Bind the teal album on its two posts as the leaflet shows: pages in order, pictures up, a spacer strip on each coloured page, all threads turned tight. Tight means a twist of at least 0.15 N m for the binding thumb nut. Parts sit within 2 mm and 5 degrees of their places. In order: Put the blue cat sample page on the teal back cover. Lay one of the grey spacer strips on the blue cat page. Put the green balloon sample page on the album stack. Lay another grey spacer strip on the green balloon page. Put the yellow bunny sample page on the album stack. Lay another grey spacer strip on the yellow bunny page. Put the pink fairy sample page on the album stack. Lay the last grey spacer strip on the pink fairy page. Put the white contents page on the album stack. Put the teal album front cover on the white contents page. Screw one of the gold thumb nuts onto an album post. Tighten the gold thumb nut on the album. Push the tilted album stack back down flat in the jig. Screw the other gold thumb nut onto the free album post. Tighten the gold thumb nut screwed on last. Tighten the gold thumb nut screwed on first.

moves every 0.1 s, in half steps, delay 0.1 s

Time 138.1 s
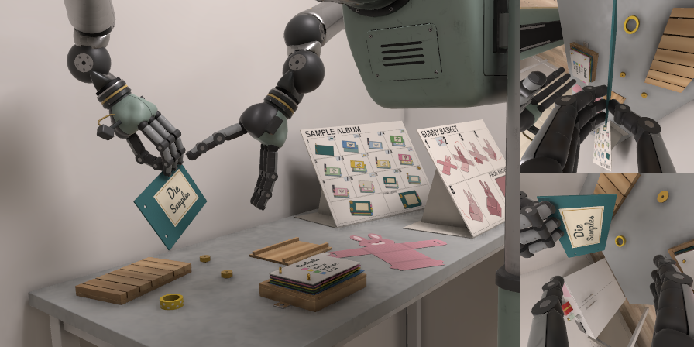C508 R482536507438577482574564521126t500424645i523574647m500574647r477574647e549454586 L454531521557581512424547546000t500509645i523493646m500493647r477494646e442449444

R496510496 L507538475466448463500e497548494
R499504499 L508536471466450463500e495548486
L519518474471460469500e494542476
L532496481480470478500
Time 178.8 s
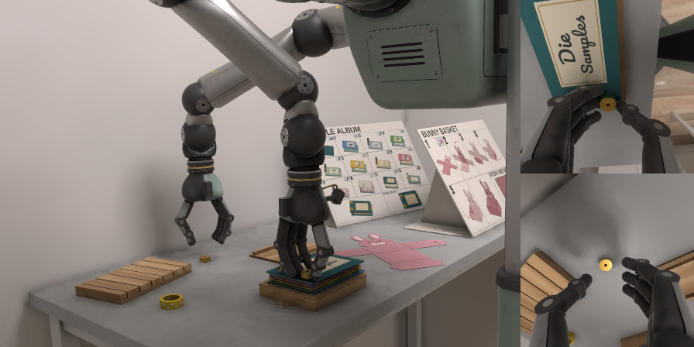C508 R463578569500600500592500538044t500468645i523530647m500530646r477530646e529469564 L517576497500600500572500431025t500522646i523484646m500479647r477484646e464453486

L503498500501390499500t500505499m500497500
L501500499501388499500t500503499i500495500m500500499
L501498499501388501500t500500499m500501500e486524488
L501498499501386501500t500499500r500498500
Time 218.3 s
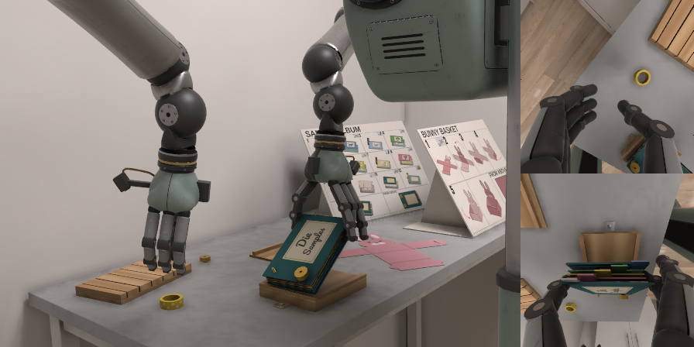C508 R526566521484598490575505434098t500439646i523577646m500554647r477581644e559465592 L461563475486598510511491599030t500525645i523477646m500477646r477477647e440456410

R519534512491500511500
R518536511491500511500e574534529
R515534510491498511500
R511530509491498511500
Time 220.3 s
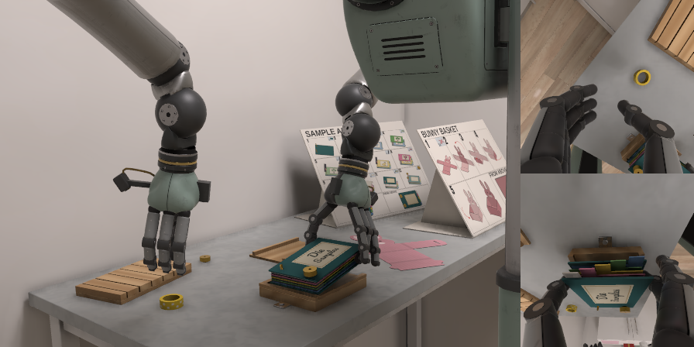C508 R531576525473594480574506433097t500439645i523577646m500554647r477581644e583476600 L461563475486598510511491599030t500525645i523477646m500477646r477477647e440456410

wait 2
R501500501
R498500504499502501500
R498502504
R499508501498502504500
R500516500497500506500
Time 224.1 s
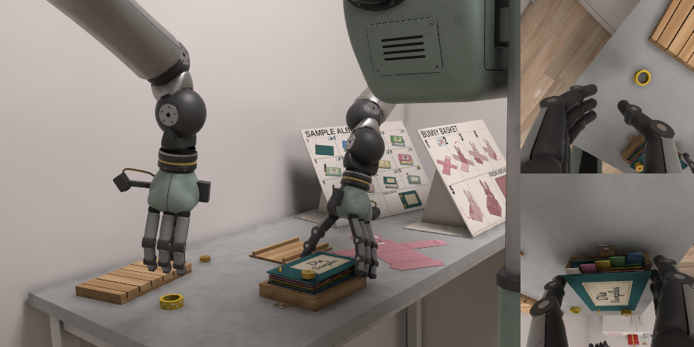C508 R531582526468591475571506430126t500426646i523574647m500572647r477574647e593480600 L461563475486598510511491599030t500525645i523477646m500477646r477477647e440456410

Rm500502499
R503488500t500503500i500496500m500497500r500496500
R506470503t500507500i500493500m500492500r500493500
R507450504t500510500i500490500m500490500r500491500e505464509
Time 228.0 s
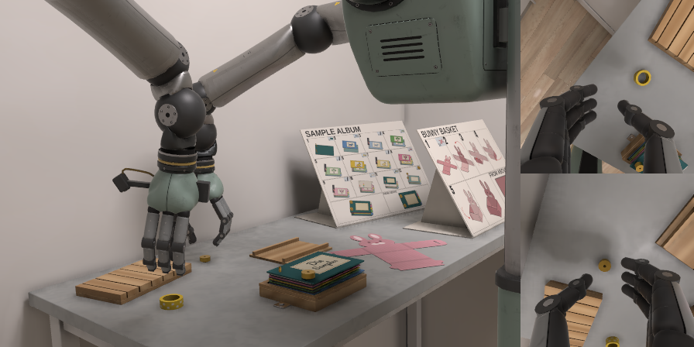C508 R463578569500600500599500487042t500469645i523529646m500529646r477529646e529468564 L461563475486599510510491599030t500525645i523477646m500477646r477477647e440456411

R499522501t500505499i500498500m500498500r500498500e494538479 L537500537496486487500t500510500i500491500m500491500r500490500
R499530501500498500500t500502500i500498500m500498500r500498500e492548474 L552500553494480481500t500511500i500489500m500489500r500489500
R503532503500498500500t500502500i500499500m500499500r500499500e494540476 L566502567494474476500t500512500i500488500m500488500r500488500
R503524503t500505499i500497499m500497499r500497499 L574502576492470471500t500512500i500488500m500488500r500488500
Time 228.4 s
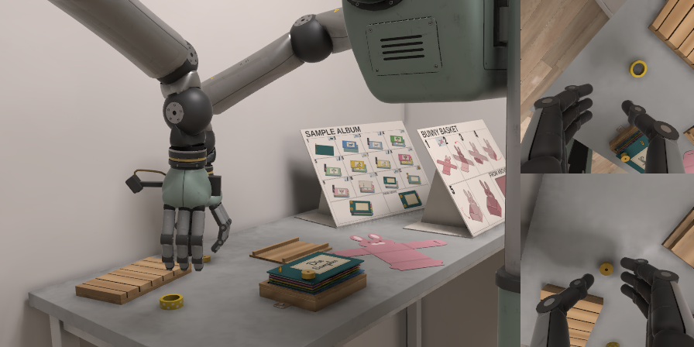C508 R462584569500600500599500489038t500472644i523527646m500527646r477527646e528475560 L470563484497600506497494600049t500534645i523467647m500467647r477467647e439457427

R503516500t500499500i500500501m500500501r500501500 L579500579491468470500
R503512497t500503500i500498500m500498500r500498500 L579500579491468470500e511522582
Rt500500501i500500501m500500501r500500501 L578502578490470471500e516524578
R504500499t500502500i500498499m500498499r500499500 L579502579488470473500e520530574
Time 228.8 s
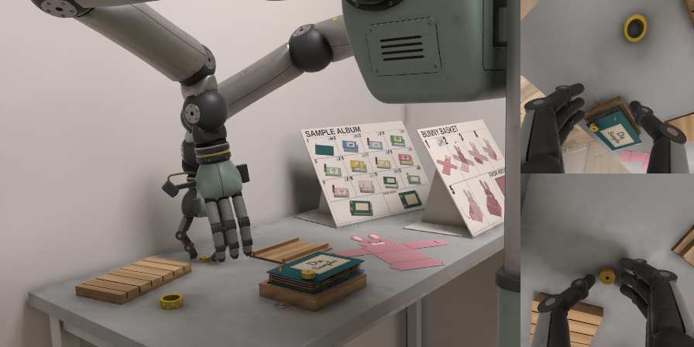C508 R462588569500600500599500489035t500474644i523526647m500526647r477526646e527478558 L487564501519598501473504596068t500543645i523457647m500458647r477457647e441462445

Rt500499500i500499500m500499500 L579502579485468473500e526538577
Rt500499500 L579502579484470471500e530538576
L584506572483470473500
R504496499 L587508561481472474500
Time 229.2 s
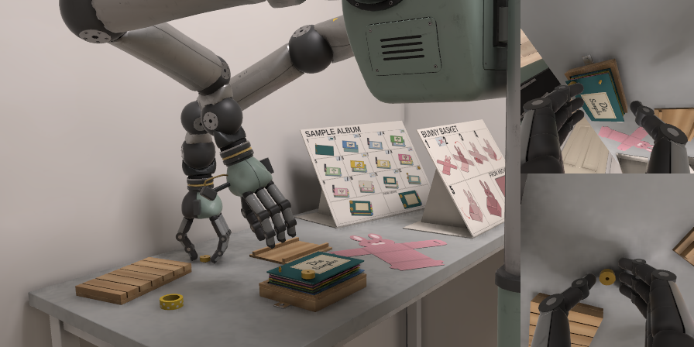C508 R462588570500600500599500489034t500474645i523525647m500525647r477525646e527478559 L505564519540592496454524586069t500544645i523457647m500457647r477457647e448471462

L579518544484476477500
L567526528486482483500
L541528514492490491500
L515524505
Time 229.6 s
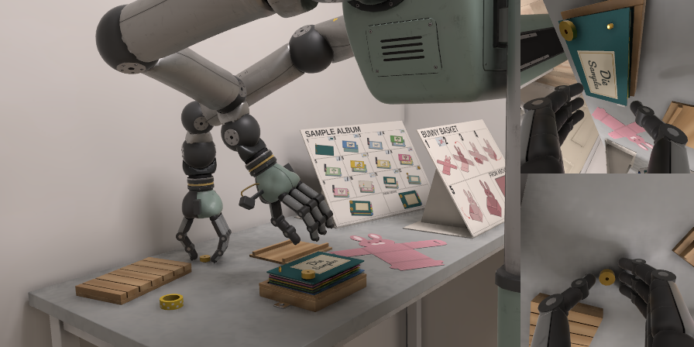C508 R462588570500600500599500489034t500473645i523525647m500525647r477525646e527478559 L522569527554583492447542573069t500544645i523457647m500457647r477457647e455480470

L501514499501498499500
L500504497
hold
hold
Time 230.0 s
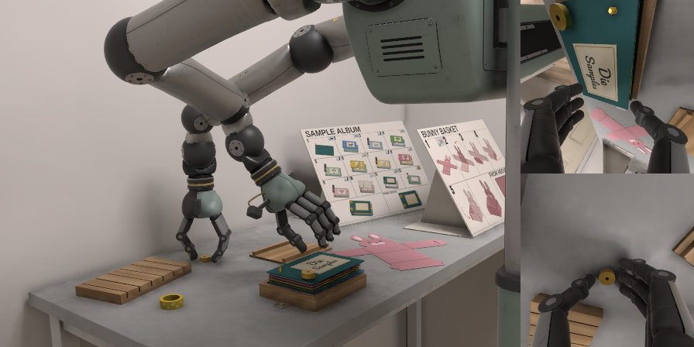C508 R462588570500600500599500489034t500473645i523525647m500525647r477525646e527478559 L522572528555583492446543573069t500544645i523457647m500457647r477457647e455482470

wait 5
R503498497
hold
hold
hold
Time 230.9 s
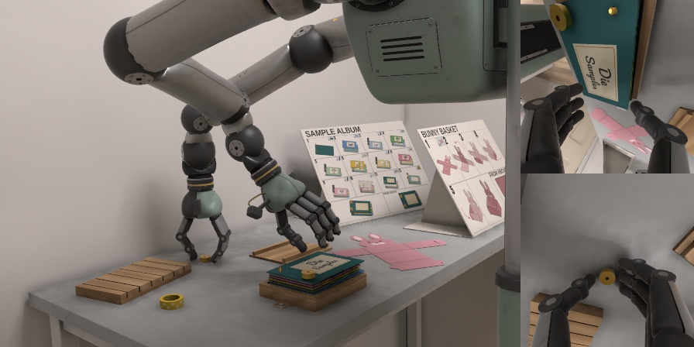C508 R462588569500600500599500489034t500473645i523525647m500525647r477525646e527478559 L522571528555583493446542573069t500544645i523457647m500457647r477457647e455482470

R503498497t500503500i500496500m500496500r500497500 L504506502
R503500494t500506500i500495500m500495500r500494500 L506514500
Rt500509500i500495500m500495500r500491500 L506520497500498500500
R503498497t500504500i500495500m500495500r500496500 L506522497
Rt500504500i500495500m500495500r500496500 L506520495
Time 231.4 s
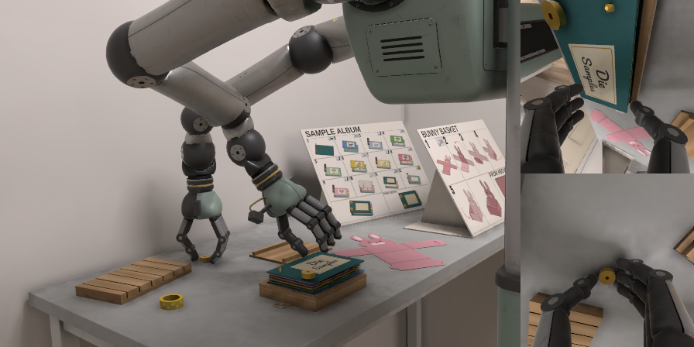C508 R462588569500600500599500489024t500479645i523520647m500520647r477519646e527478558 L523575528555583493445543572069t500544645i523457647m500457647r477457647e456484470

R504496499t500504499i500497499m500497499 L507514493
R504486499t500514495i500493498m500493498r500493498 L506506495
R503470500t500524489i500489496m500488495r500489496 L506500495
R503452500t500525487i500488495m500485494r500488495 L509498495
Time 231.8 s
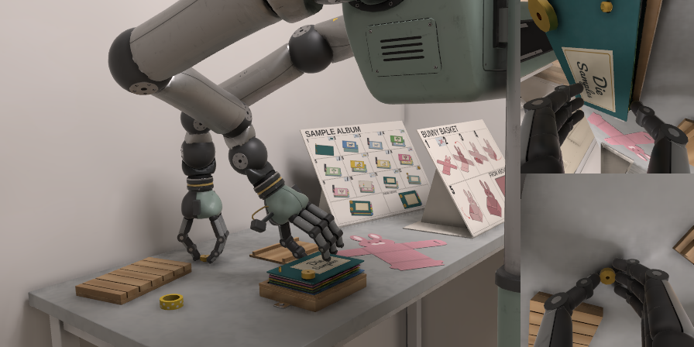C508 R462587569500600500599500489020t500482644i523516646m500519647r477516646e527477559 L523578527555583493445542572070t500545645i523457647m500457647r477457647e456486470

R504440499t500521490i500491496m500480492r500490496 L510500493
R504446499t500513495i500496499m500475492r500496499 L509500492
R506464500t500508498i500500501m500478494r500500501 L509500492t500497500
R504482499t500505499i500502502m500480494r500502502 L509500492t500495500
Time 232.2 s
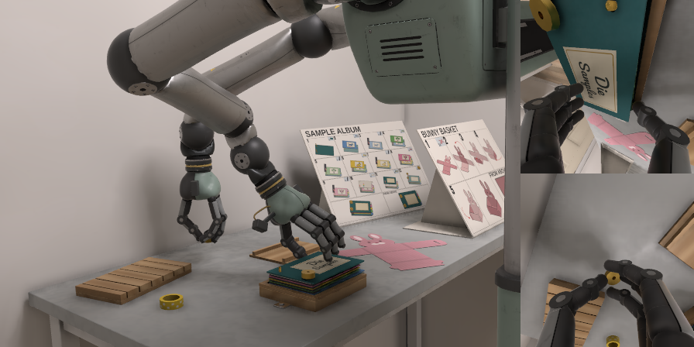C508 R462576569500600500599500489017t500491641i523505642m500525648r477504642e529468565 L524578526555583494445542572074t500548645i523457647m500457647r477457647e456486469

R503494497t500504499i500504502m500482495r500503502 Lt500494500
Rt500502499i500505502m500485495r500505502 L507500493t500492500
Rt500499500i500506502m500487496r500506502
Rt500499501i500505502m500489497r500506502 Lt500490500
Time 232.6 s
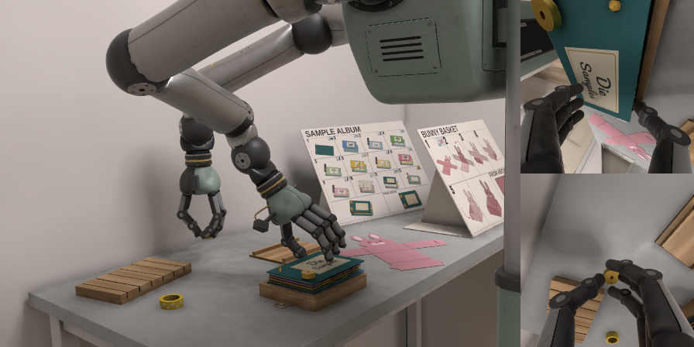C508 R462574569500600500599500489018t500487644i523509644m500523648r477508644e529468565 L524578526555583494445541572075t500549645i523457647m500457647r477457647e456486469

Rt500499500i500504501
Rt500502500m500489497 Lt500489500
Rt500503499 Lt500488500
Rt500506498i500499500r500499500 L507500496t500487500
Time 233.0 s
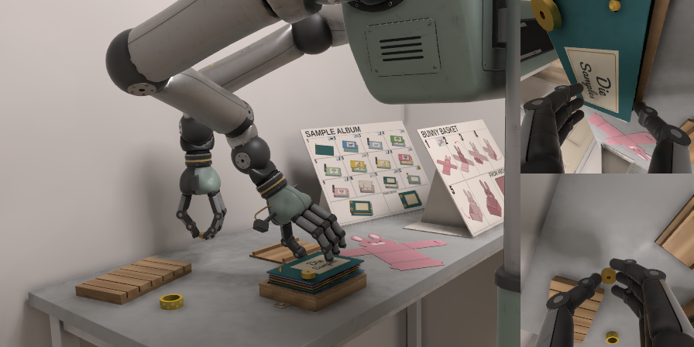C508 R462574569500600500599500489019t500482645i523513645m500519647r477512645e529468565 L524578526555583494444541572074t500549645i523457647m500457647r477457647e456486469

R504496499t500507497 L503498503t500486500
L501498510t500486500
Rt500506498 L509498519499502499500t500487500
L520498522
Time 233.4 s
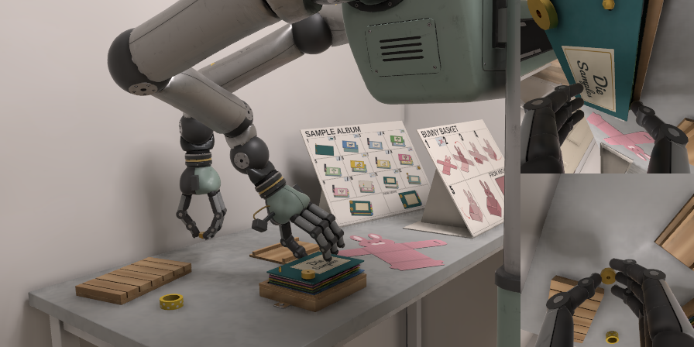C508 R462574569500600500599500489019t500483645i523512645m500519647r477511645e529467565 L524578528555583494445542572068t500543645i523457647m500457647r477457647e457486472

L523500519
L522502509t500494499
L518502499t500495499
L516500493t500496499
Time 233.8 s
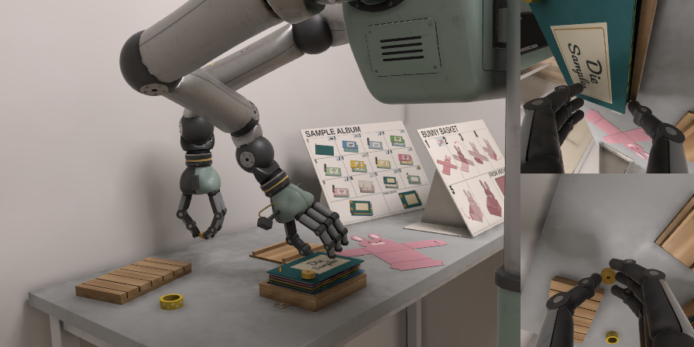C508 R462574569500600500599500489019t500483645i523512645m500519647r477511645e529467565 L527578532555583493445542572065t500540645i523457647m500457647r477457647e460486475

Rt500505498i500501500m500492497 L510498493t500501500
Rr500501500 L510498490t500502500
L510500490t500502500
Rm500491497 L510500490t500501500
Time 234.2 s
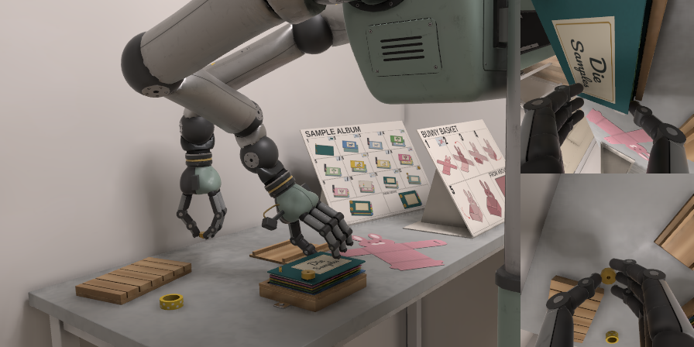C508 R462574569500600500599500489019t500483645i523513645m500519647r477512645e529467565 L529578531555583493445542572067t500542645i523457647m500457647r477457647e460487474

Rt500507498i500499500m500490497r500499500
Rt500508497i500498499m500489496r500498499 Lt500499500
Rt500509497
Rm500489497 Lt500498501
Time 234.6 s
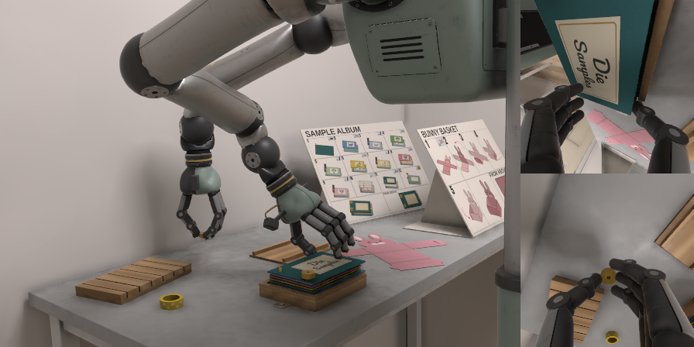C508 R462574569500600500599500489018t500483645i523512645m500519647r477511645e529467565 L529578530555583494445542572070t500545645i523457647m500457647r477457647e460487474

Rt500508497i500499500
hold
Rt500506498
L498500504t500497500
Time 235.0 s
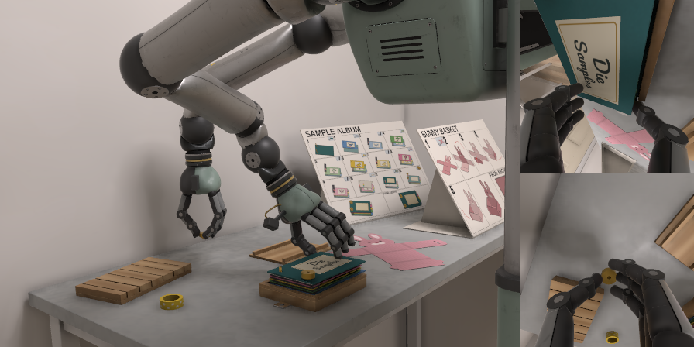C508 R462574569500600500599500489018t500484644i523511645m500520647r477510645e529467565 L529578530555583494445542572071t500546645i523457647m500457647r477457647e460487474

Ri500501501m500489497r500500501 L493498510t500496500
Rt500505499m500490497 L490490512
Rm500491497 L488476511t500499500
Rt500504499i500501500r500501500 L488452505t500501500
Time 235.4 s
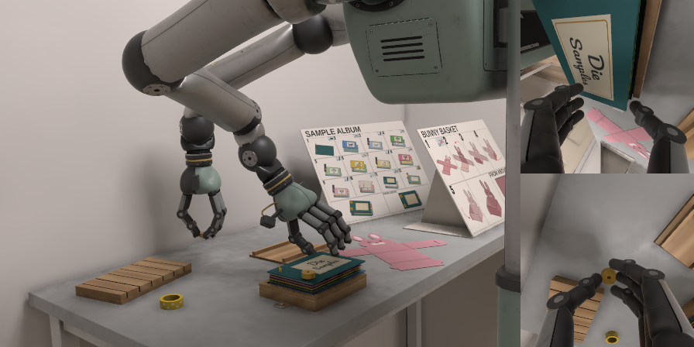C508 R462574569500600500599500489019t500483645i523512646m500520647r477511645e529468565 L528577532555583493445543572068t500543645i523457647m500457647r477457647e460486475

Rt500503499i500501500m500492497r500502500 L485432490501502504500t500502500
Rt500502499i500502500m500493498 L462440462504506513500e464446470
Rm500494499r500502501 L437462438506508521500e455442452
Rt500502499 L423480427509510527500e455452440
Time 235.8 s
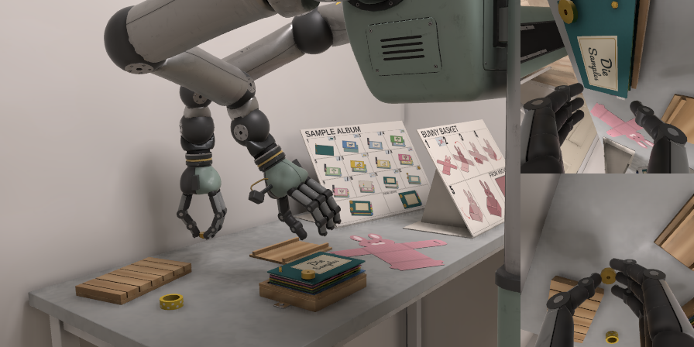C508 R462574569500600500599500489019t500482645i523513646m500519647r477512646e529467565 L518564526547588494444535575069t500544645i523457647m500457647r477457647e452475469

R503498497500498500500t500505498m500492498 L418490421510510529500e458462432
R507496493503492503500i500499500r500499499 L416494422509510527500e463462428
R513496485505482506500 L418494421508512529500
R524494473511466512500 L421494424509512530500
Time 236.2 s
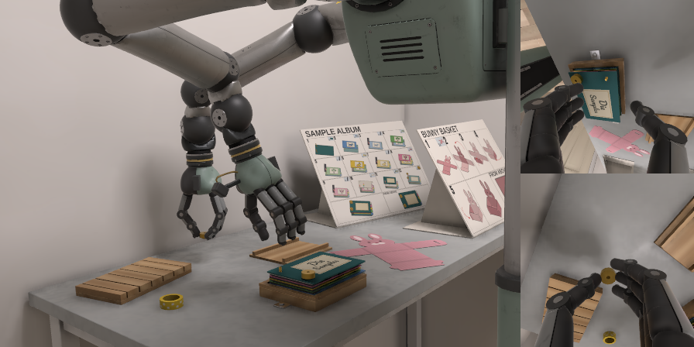C508 R463574567498600502600502496019t500482645i523513646m500519648r477512645e531466567 L499563509527596498445517582070t500544645i523457647m500457647r477457647e444466453

R535490462515450519500t500506498m500492497 L421494424510510529500
R547488445518432525500m500491497e557486564 L419494422510510529500
R555486435522418529500e562498563 L422496422508512529500
R558486430525408526500t500507498i500499500r500499500e546486547 L421496424508512529500
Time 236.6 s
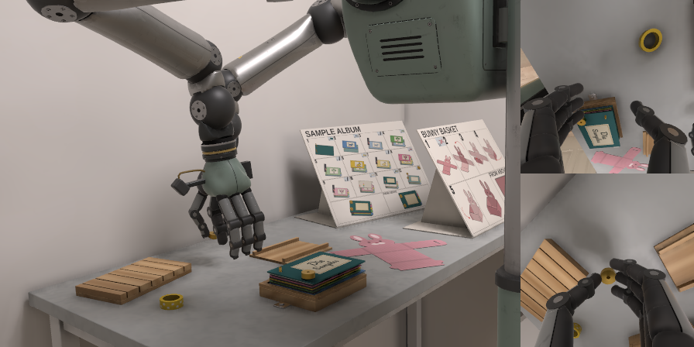C508 R470572558481598509592514537019t500483645i523513646m500519647r477512645e538462577 L482562494508600504449500586070t500544645i523457647m500457647r477457647e440462438

R559486428526402519500e529474525 L422496425508510529500
R559484426527400508500e504462504 L427494431509508527500
R558484424530400497500t500506498m500492497e489464488 L438496440508508523500
R556486426530400491500t500504499i500501500m500493498r500501501e484482485 L458498458504506516500
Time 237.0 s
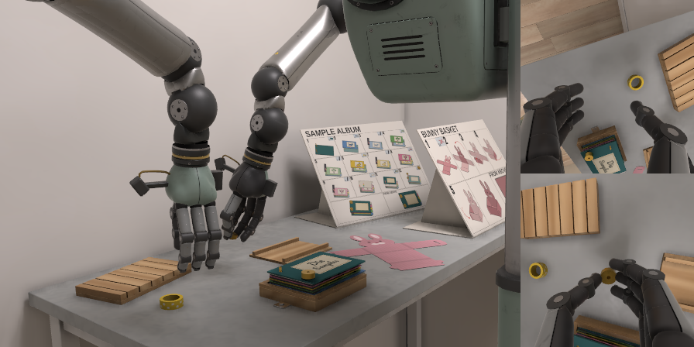C508 R482569542464593508540508591019t500483645i523512646m500519647r477511645e545456583 L465562479488599511457485589070t500544645i523457647m500457647r477457647e439459416

R558486427529398487500e482478481 L477498475503502509500
R556484431521400478500t500503499 L492498491501500504500
R555484433514402468500t500503499i500501500m500493498r500501500 L499498499500500503500
R549484435511406465500t500502499i500501500
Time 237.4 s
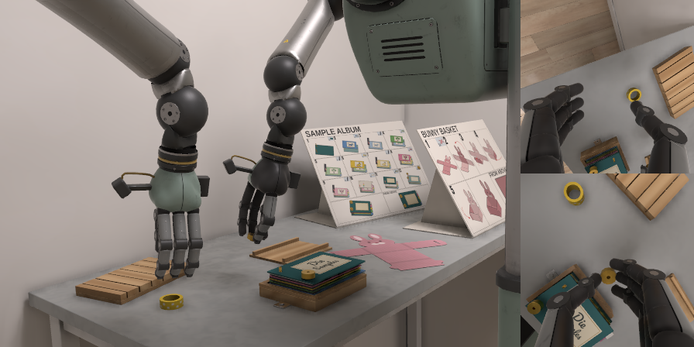C508 R496566524476597499456490589019t500483645i523513646m500519647r477512646e538447575 L460562474482598513460481590070t500544645i523457647m500457647r477457647e441459406

R546488435511412465500m500494498r500501500
R536508447509432472500t500503499m500493498
R525528463506452480500t500505498m500492498r500499500
R516536482503474489500t500507498i500499500 L504498502
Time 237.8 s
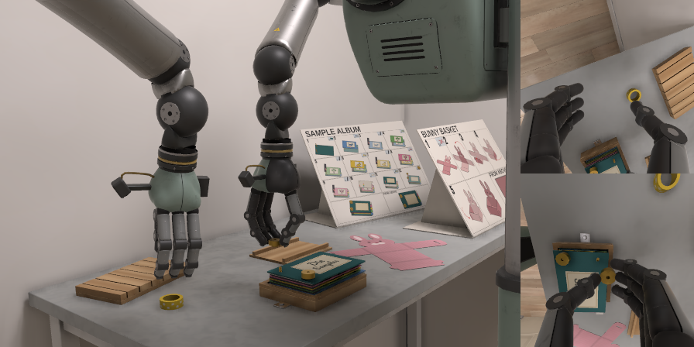C508 R504568512498600500415499553019t500482645i523513646m500519647r477513646e528445562 L459562473482598513460481590070t500544645i523457647m500457647r477457647e441459406

R509530495t500508497m500492497r500498499
R504516502
Rt500506498
Rt500505499m500492498
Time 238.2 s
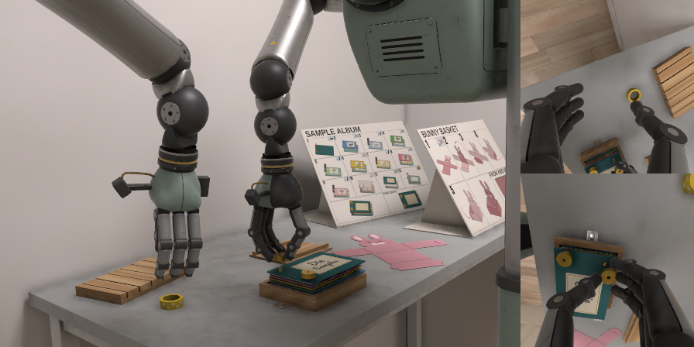C508 R504572512500600500413500550019t500483645i523513646m500520647r477511645e526448560 L460562474482598513460481590070t500544645i523457647m500457647r477457647e441459407

Rm500490497
Rt500506498
Rm500492498
Rt500505498r500501501
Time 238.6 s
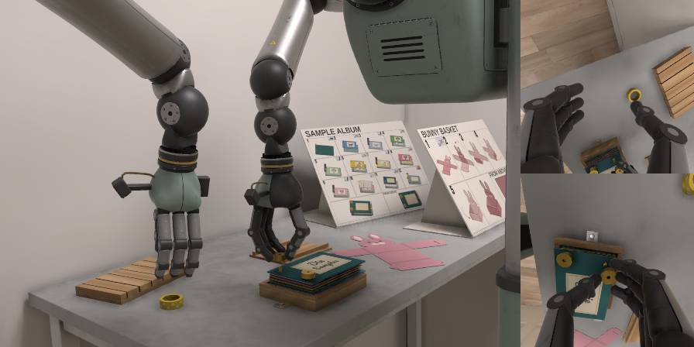C508 R504572511500600500413500550019t500483645i523513646m500519647r477511645e526448560 L460562474482598513460481590070t500544645i523457647m500457647r477457647e441459406

Rt500504499m500493498
R503500500t500503499i500501500
Rr500501500
R503500500t500502499m500493498
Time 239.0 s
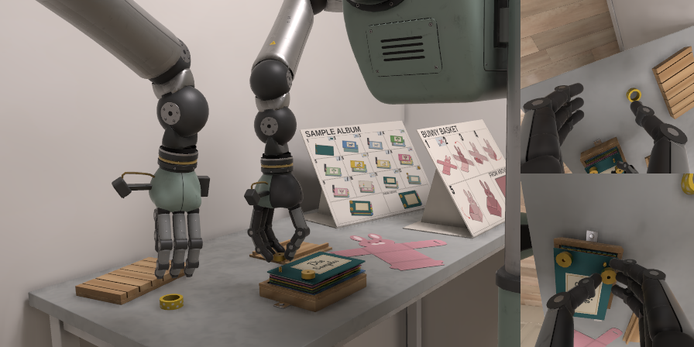C508 R504572512500600500413500550019t500483645i523513646m500520647r477512646e526448560 L460562474482598513460481590070t500544645i523457647m500457647r477457647e441459406

R501500501r500501500
Rt500503499m500492497
Rt500505498r500499500
Rt500507498i500499500m500492498
Ri500498500m500492498
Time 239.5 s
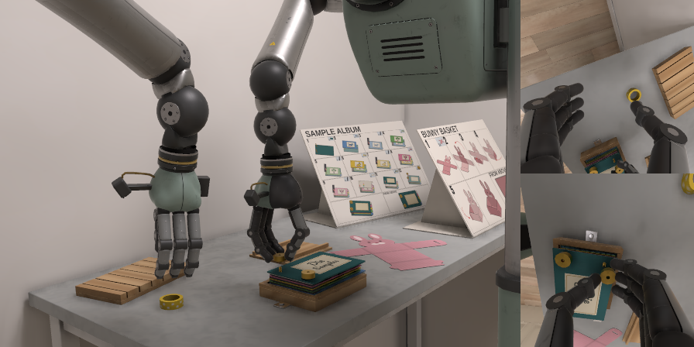C508 R504572512500600500413500550019t500482645i523513646m500519647r477512646e526448560 L460562474482598513460481590070t500544645i523457647m500457647r477457647e441459406

Rt500508498
Rt500506498
Rt500504499i500501500m500492498
Rt500502499m500493498r500501500
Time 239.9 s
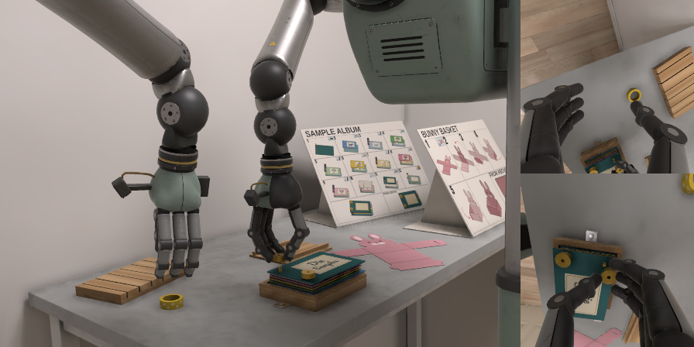C508 R504572512500600500413500550019t500483645i523512646m500520648r477512646e526448560 L460562474482598513460481590070t500544645i523457647m500457647r477457647e441459406

Ri500502500
Rt500501499m500494498r500502500
R503500494500502500500
R503502492500504500500t500504499m500493498r500501500
R503502489500506500500t500507498i500499500m500492498r500498500
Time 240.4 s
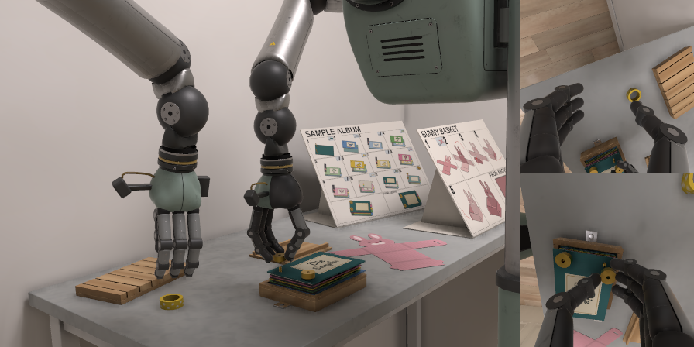C508 R504573511500600500414500551020t500482645i523514646m500519647r477513646e526449559 L460562474482598513460481590070t500544645i523457647m500457647r477457647e441459406

R503500489500506500500t500511496i500497499m500490497r500496499
R503500492500504500500
R503502494t500508497m500491497r500498499
R503502497t500505498i500500501m500491497r500501500
